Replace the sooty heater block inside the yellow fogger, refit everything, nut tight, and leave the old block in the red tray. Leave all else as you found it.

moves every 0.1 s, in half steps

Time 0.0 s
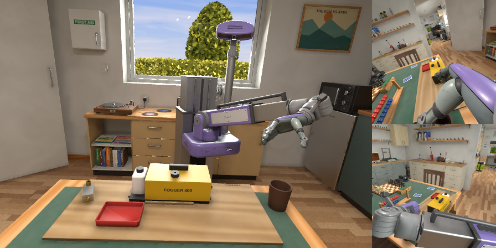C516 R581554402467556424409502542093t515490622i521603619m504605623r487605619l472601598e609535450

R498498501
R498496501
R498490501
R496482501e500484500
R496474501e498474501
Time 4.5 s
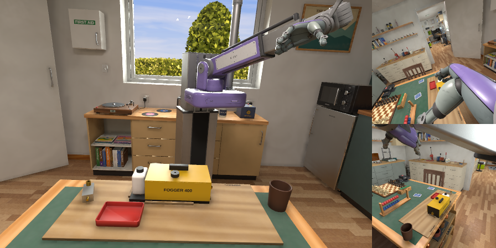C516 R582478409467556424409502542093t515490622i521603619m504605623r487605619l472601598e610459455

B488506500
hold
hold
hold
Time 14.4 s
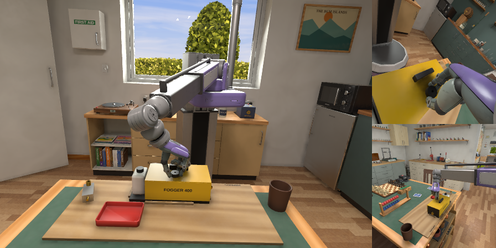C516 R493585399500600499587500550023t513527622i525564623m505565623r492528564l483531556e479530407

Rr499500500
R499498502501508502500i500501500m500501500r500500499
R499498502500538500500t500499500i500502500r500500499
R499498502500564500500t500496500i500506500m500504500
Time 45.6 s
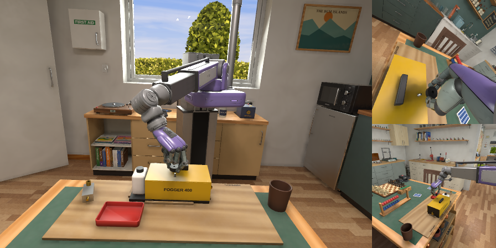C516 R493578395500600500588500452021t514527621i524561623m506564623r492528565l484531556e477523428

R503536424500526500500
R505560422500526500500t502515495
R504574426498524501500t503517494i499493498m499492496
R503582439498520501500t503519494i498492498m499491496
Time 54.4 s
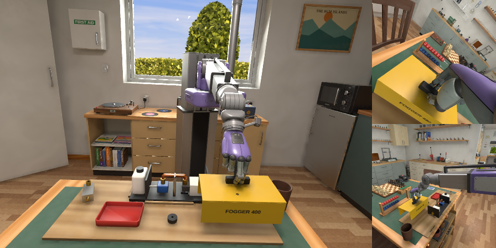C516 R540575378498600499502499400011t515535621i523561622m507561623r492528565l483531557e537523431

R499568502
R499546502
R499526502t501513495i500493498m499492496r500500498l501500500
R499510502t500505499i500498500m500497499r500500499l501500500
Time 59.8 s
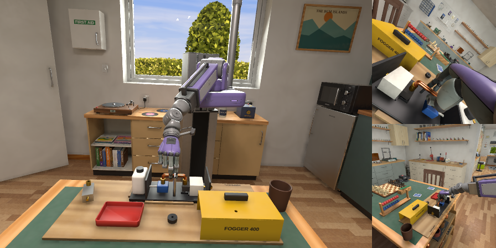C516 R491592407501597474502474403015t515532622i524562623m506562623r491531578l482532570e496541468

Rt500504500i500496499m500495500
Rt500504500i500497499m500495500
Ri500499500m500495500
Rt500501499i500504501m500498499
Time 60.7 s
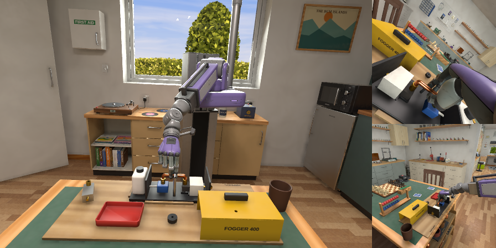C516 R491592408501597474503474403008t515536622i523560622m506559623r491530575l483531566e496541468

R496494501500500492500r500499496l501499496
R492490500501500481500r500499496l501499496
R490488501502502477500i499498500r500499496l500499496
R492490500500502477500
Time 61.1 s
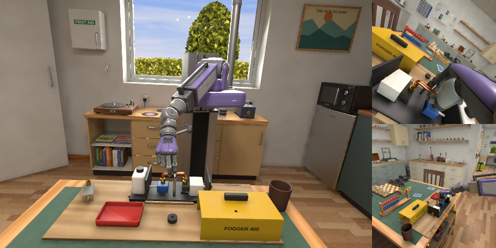C516 R490590407511596475499475403008t515536622i524560622m506558623r492529571l484530561e492540468

R494494502r500499496l500500498
R498496501t500509497r500499496l501501498
hold
Rr500500496l500501498
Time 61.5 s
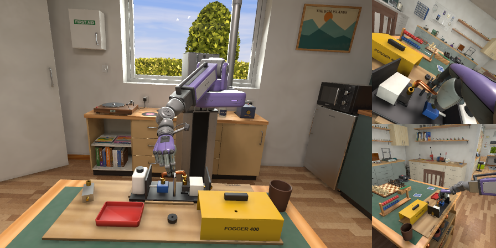C516 R490590407516595474498474403008t515536622i523560622m506558623r492528567l483530558e490540468

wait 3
Rr500501498
R501500502
hold
hold
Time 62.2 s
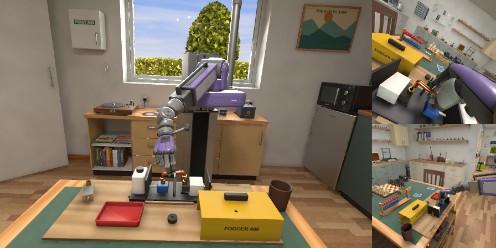C516 R490590407516595474498474403008t515536622i523560622m506558623r492529564l483531556e490540468

hold
R501498502503488503500
R501498504504474505500
R500498506504466505500
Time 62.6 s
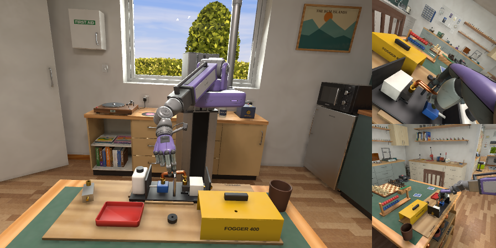C516 R490590408516596477510476403008t515536622i523560622m506558623r492529564l483531556e488540467

R498498509501462502500
R499500511499462504500
R499502511498460507500
R499502513497462511500
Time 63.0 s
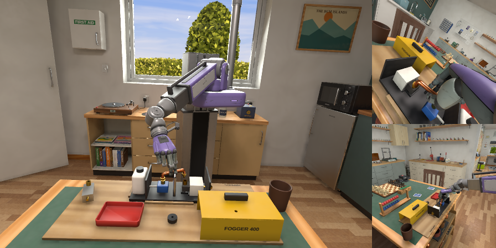C516 R490590410518597481537476410008t515536622i523560622m506558623r492529564l483531556e480540464

R499504513494462514500
R502506514490462517500
R500506515488460518500
R498508515488460518500
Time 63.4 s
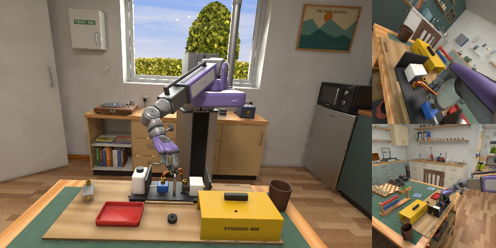C516 R490591413511597478563476426008t515536622i523560622m506558623r492529564l483531556e477540462

R496508516486462516500
R496508516485466515500
R498506513487472512500t500507498i500499500m500495498
R498504507494482508500t500502499m500498499r500500499
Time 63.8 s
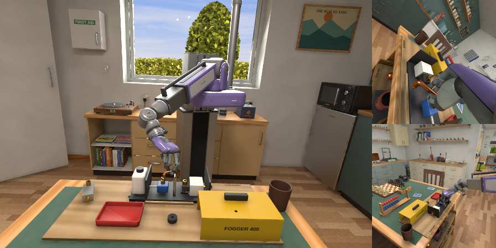C516 R489593415507595471580477444008t515535622i523560622m506558623r492529564l483531556e474542462

R499500502t500499500i500501500m500501500r500500501
Rr499500500
Ri500502500m500501500r500500499
Rt500499500m500501500r500500499
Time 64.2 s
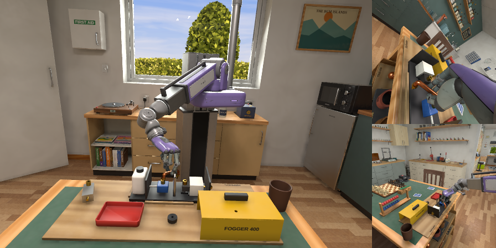C516 R488593415507596471581478446011t515534622i523561623m506560624r492529565l483531556e473542462

Rt500497500i500503501m500503500r501500500
Rt500494499i500505500m500507499r500500503l500500502
Rt500496500l500500508
Rm500504500r499502509l500499508
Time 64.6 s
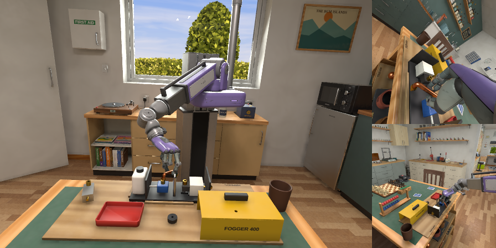C516 R488593415507596471581478446021t515529622i523566623m506566623r492529568l483531560e473542461

Ri501501500m500501500l500500506
Rr499501505l500500506
Rr500501503
Rr500501503l500500504
Rr500501503
Rl500501502
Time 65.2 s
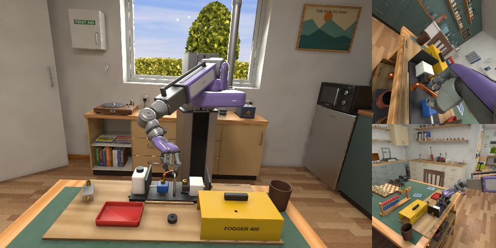C516 R488593415507596471581478446022t515529622i524566623m506566623r491531578l482531569e474542461

hold
Rl500501501
R502488501l500501502
R502476501t500499500i500501500
R508462498502508499500t500496500i500504500m500504500
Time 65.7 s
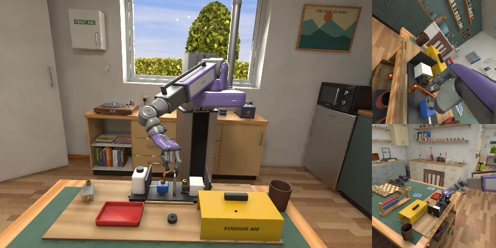C516 R489590415507596472581478445023t515529622i524566623m506566623r491532578l482532570e474540462

R515458494504518499500t500492500i500508500m500508500
R536470488512538497500t500490500i500510500m500510500
R555488482519558495500t500489500i500511499m500511500
R566502477523572493500t500488500i500511499m500511500
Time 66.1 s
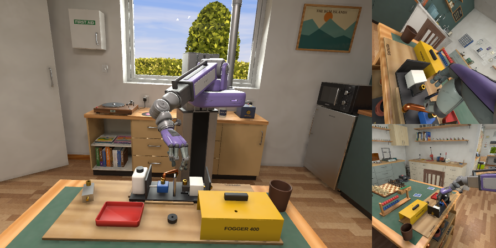C516 R495586413502598479564482425042t515519622i524576623m506576623r491532579l482532570e485533463

R568512476524574495500t500488500i500512500m500511500
R568522475524574495500t500489500i500510500m500510500
R562524476520570496500
R547522482513552496500
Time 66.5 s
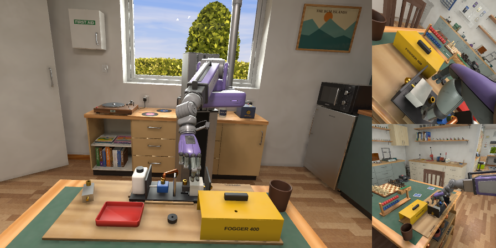C516 R508590409499600496518496402068t515506622i524589623m506589623r491532579l482532570e507533460

R530520489508532498500
R513512494504516499500
R504504499
hold
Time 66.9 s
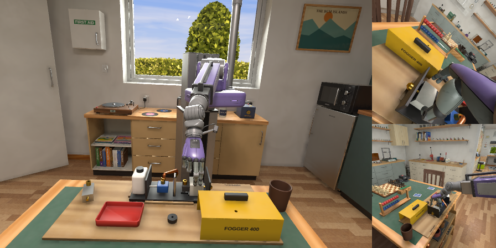C516 R512592407500600499502499400070t515505622i524590623m506590623r491532579l482532570e513534458

hold
hold
R498514501
R499528502t500503500m500498500
R499534502502502499500t500506500i500496500m500495500
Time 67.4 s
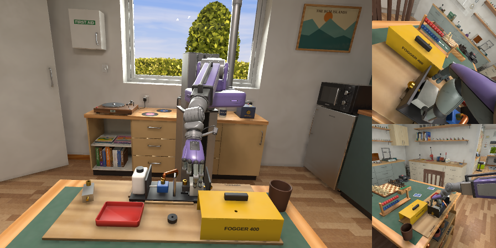C516 R512595407500600499503499400069t515505622i524590623m506590623r491532579l482532570e513537458

R499530502
R498518501i500495500m500495500
Ri500495500m500495500
Ri500494500m500495500
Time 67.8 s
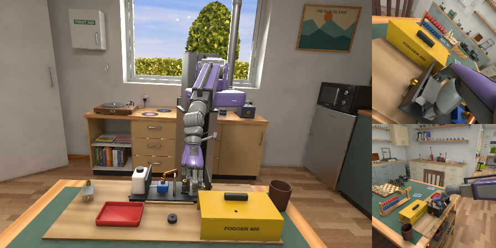C516 R512599408500600500502500400058t515511622i524584623m506583623r491532579l482532570e513540458

Rt500501500i500494500m500495500
R501496502t500498500i500499500m500499500
R501492502t501505499i499497500m500497499r500500498
R501486502t501513498i499494500m500494498r500499496l501500497
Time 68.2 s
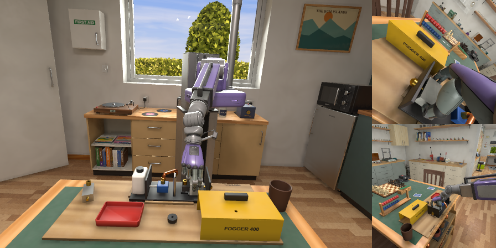C516 R512599408500600500502500400056t515510622i524581623m506582623r491532578l482532570e513540458

R500486500t501518498i499491500m500491498l502499496
R500490500t501515498r500499496
Rt501517497i499489499m500489498r500499496l502499496
Rr500499496l501499496
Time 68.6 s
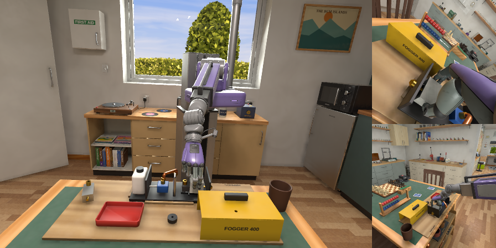C516 R512597408500600500502500400053t515512622i523580623m506580623r492531574l483531566e513538458

Rr500499496l501499496
R498496501t500517497r500499496l501499496
R498482501r500499496
R501462502
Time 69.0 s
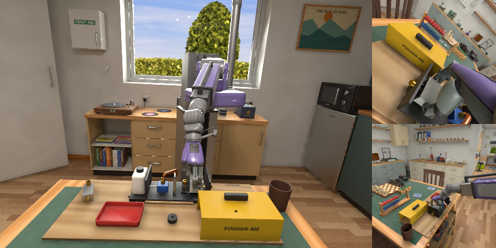C516 R512596408500600500502500400053t515512622i523580623m506580623r492529570l484530560e513537458

R502438501i500490500r500499496l500501499
R506420500
R523420502r500499496l500501499
R547434503501498498500
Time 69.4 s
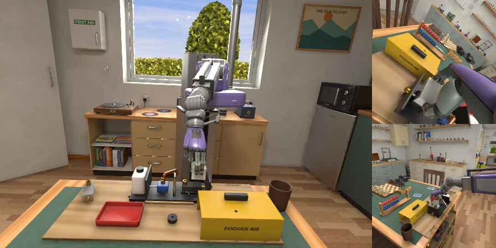C516 R514581408500600500502500400053t515512622i524580623m506580623r492528567l483530559e515525459

R574466504r500500497l500501498
R591498505501498498500
R591534505501498496500
R580560504501498496500t501517497m499490499r500501498
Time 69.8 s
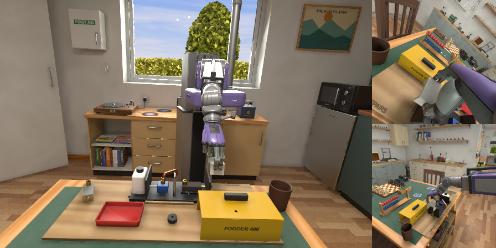C516 R531580409502600501503501400053t515512622i524580623m507580623r492528565l483531556e528523460

R561582503501498498500
R542588503501498498500
R521576502
R509560502
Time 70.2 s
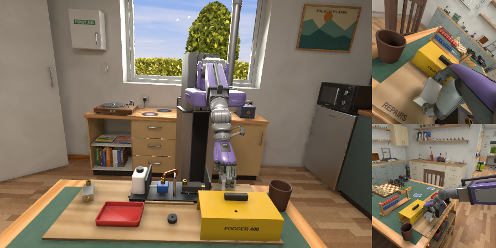C516 R541597409503600502504502400053t515512622i524580623m506580623r492529564l483531556e535537459

R502540501
R501524502t501513498i499493499m500493498
Rt500504500i500498500m500498500
Rt500499500i500501500m500501500r500500501
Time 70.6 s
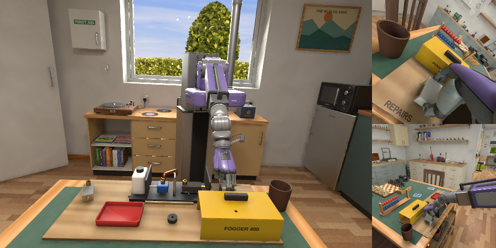C516 R541602409503600502504502400054t515512622i524581623m506581623r492529564l483531556e535542459

Rr500500501
Rt500499500r500500499
Rt500499500i500501500m500501500r500500499
Rt500496500i500502500m500503500
Rt500493500i500507500m500509500r500500503l500499504
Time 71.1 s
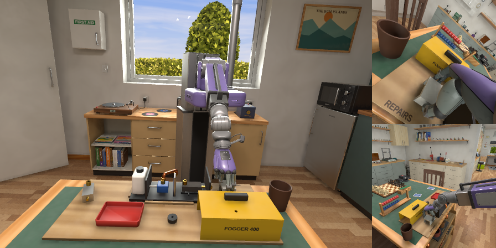C516 R541603409503600502504502400058t515510622i524583623m506583623r492529565l483531556e535542459

Rt500494500i500508500r499501507l499500505
Rt500497500i500505500m500505500r499501505l499500509
Rl500500505
Rr500501503l500500506
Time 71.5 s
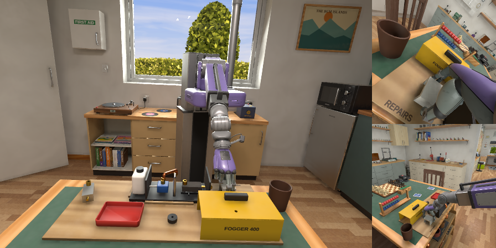C516 R541603409503600502504502400071t515504622i524590623m506591623r492530571l482531564e535542459

Rt500501500r500501503l500501505
Rr500501503
Rr500501503l500501504
Rr500501503
Rl500501502
R500498500l500501502
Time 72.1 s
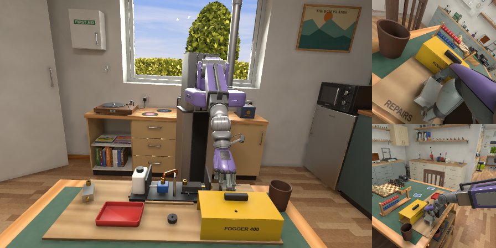C516 R541603409503600502504502400070t515505622i524590623m506591623r492532577l482532569e535542459

R500486500
R498470501t500501499i499499500m500499499
R492446502t500505499i499496500m500496499
R482428501t500508500i500493500m500492500
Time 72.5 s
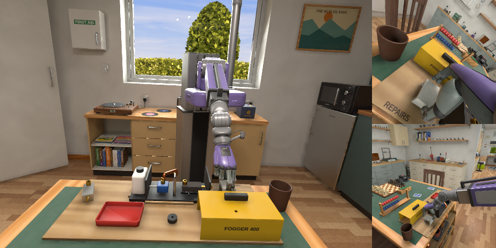C516 R541597409503600502504502400067t515507622i524588623m506589623r492532578l481532570e535537459

R454426499t500510500m500490500
R424436497499502502500t500508500i500494500m500495500
R401460495i500494500m500495500
R391484496497502503500t500497500i500497500m500498500r500499500l501500500
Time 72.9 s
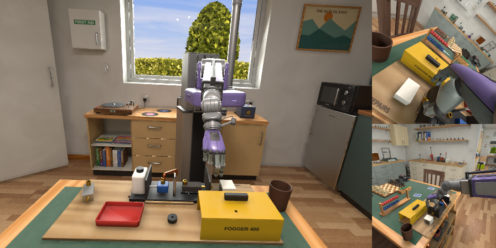C516 R527584408502600501503501400049t515516622i524580623m506581623r492532578l481532570e524527459

R395516497t501503499i500494500m500494499r500499497l501500498
R414536497499502504500t500497500i500499500m500499500r500499500l501500500
R443542497t500502500
R473536499t500503500i500498500m500498500r500500501
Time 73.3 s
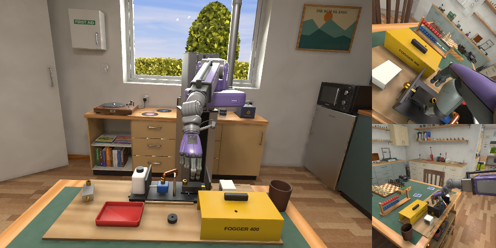C516 R510589408501600500502500400046t515516622i524577623m506577622r492531577l482532569e511532458

R492522500t501511499i499494500m500494499r500499497l501500498
Rt500500501i500501500m500501500r499500500l500500501
Rt500498500
Rm500504501
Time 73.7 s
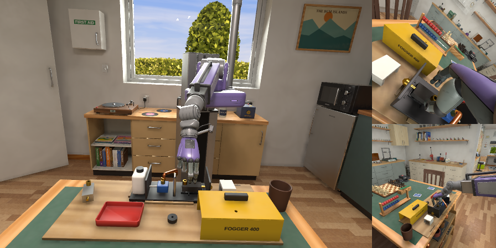C516 R508593408500600500502500400042t515519622i524576623m506577622r491531578l482532570e510534458

hold
Rt500499500
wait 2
R500510500
R500522500
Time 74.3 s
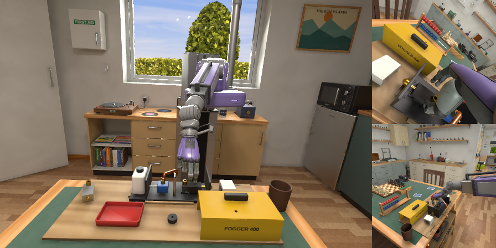C516 R508593408500600500502500400046t515517622i524578623m506578623r491531578l481532571e510535458

R500530500498500501500
R500534500t500501500i500498500m500498500
R500532500t500505500i500495500m500495500
R499524498m500495500
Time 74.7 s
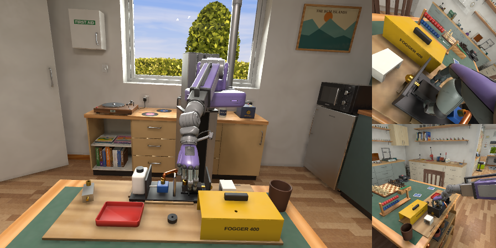C516 R508600407500600500502500400043t515518622i524576623m506576623r491531578l481532571e510541458

R498514501i500495500m500495500
Rt500503500i500495500m500495500
Rt500503500i500495500m500495500
Rt500503500i500495500m500495500
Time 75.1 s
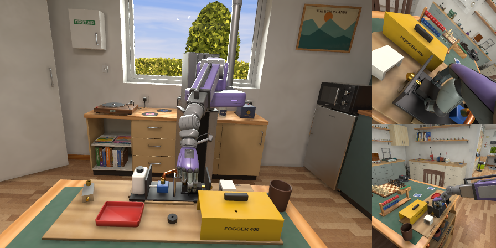C516 R508602407500600500502500400033t515522622i524570623m506570623r491531578l481532571e510543458

Rt500501500i500495500m500497500
Rt501513497i499494499m500493498r500500498l501500499
R501498502t502527490i498487496m500486494r501499496l502500497
Rt504538483i497481494m499481491l502499496
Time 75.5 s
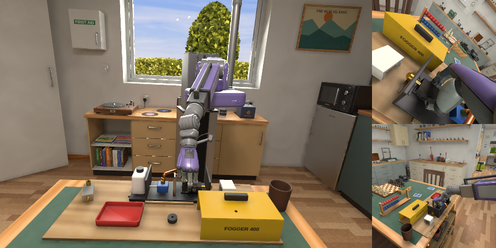C516 R508602407500600500502500400029t515524622i524568623m506568623r491531577l482532569e510542458

R501494502t504536484r500499496l502499496
R500490500t504536484i498480495m499480492r500499496l502499496
R500486500r500499496l501499496
R500484500r500499496l501499496
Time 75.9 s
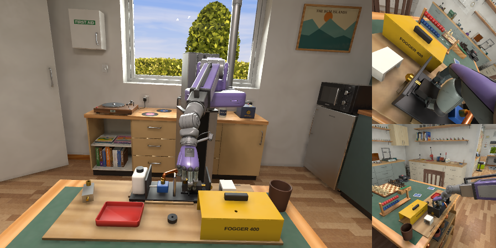C516 R508601407500600500502500400028t515525622i524568623m506568623r492530573l483530564e510541458

Rt505536483m499480491r500499496l501500496
Rr500499496
R501496502r500499496l501500498
Ri497480494r500499496l500500498
